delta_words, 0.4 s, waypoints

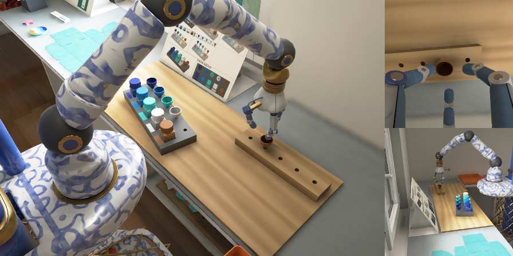R 203 670 696, 0 100 1, -12 -1 99, 52, tips 0 -34 146, 29 17 147, -29 17 147. Base. Camera 798, -2 69 72, 100 2 0

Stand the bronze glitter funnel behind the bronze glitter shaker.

R right 8 down 16 near 6 tipaway 0 close 1t500500500i500500500m500500500 B500500500
